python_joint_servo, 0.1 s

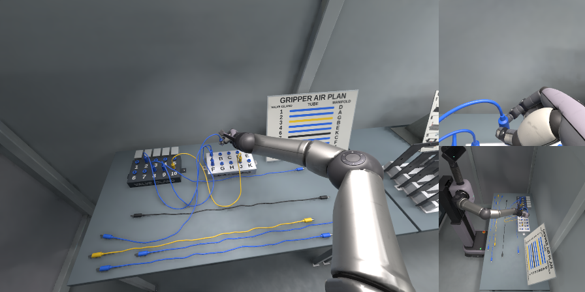R joints 95 36 60 79 44 23 -56, 678 -80 141, 29 61 -74, 90 -43 1, 3, tips 13 29 104, 13 51 105, 6 38 53, -8 36 47. Torso joints 824. Base. Camera 132 -10 678, 69 -7 -72, -11 -99 0
arm.servo_j([1.657, 0.622, 1.054, 1.374, 0.762, 0.399, -0.969])
arm.gripper.move(0.003)
arm.move_thumb(0.013, 0.029, 0.104)
arm.move_index(0.013, 0.051, 0.105)
arm.move_middle(0.006, 0.038, 0.053)
arm.move_ring(-0.008, 0.036, 0.047)
torso.move(0.824)
base.move(0.000, 0.000, 0.000)

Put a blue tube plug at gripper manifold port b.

arm.servo_j([1.526, 0.586, 1.122, 1.262, 0.631, 0.340, -0.882])
arm.gripper.move(0.000)
arm.move_thumb(0.014, 0.041, 0.100)
arm.move_index(0.015, 0.040, 0.101)
arm.move_ring(-0.008, 0.036, 0.048)
